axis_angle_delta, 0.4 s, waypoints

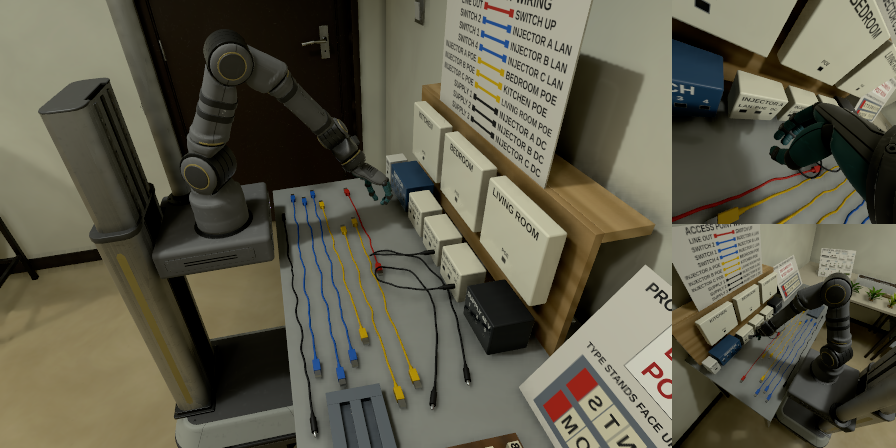R 472 2 853, 11 11 -99, 72 -69 1, 10, tips 13 30 103, 19 52 104, 5 54 104. Base. Camera 232 -929 1455, 10 81 -58, 98 -17 -7

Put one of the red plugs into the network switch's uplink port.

position: -2.6 14.0 -0.3; rotation: -0.02 0.01 1.00 29.5; gripper: 2.3; thumb: -0.1 -0.9 0.2; index: 0.1 0.5 0.1; middle: 0.0 0.3 0.2
base: 0.0 0.0 0.0
